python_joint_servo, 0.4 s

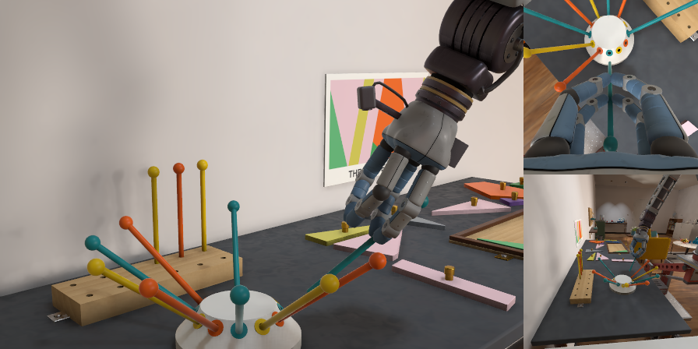R joints 112 25 132 68 31 -44, 217 -452 147, 38 -32 -87, -64 -77 0, 0, tips 18 -6 146, 18 7 146, -18 9 147, -18 -11 147. Torso joints 429. Base. Camera 758 -49 326, -67 -72 -18, -74 68 0
arm.servo_j([1.961, 0.442, 2.298, 1.178, 0.543, -0.775])
arm.gripper.move(0.000)
arm.move_thumb(0.018, -0.006, 0.146)
arm.move_index(0.018, 0.007, 0.146)
arm.move_middle(-0.018, 0.009, 0.147)
arm.move_ring(-0.018, -0.011, 0.147)
torso.move(0.429)
base.move(0.000, 0.000, 0.000)

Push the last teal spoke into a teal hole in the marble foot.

arm.servo_j([1.919, 0.481, 2.285, 1.264, 0.527, -0.826])
arm.move_thumb(0.018, -0.003, 0.145)
arm.move_index(0.018, 0.004, 0.145)
arm.move_middle(-0.018, 0.002, 0.144)
arm.move_ring(-0.018, -0.005, 0.144)
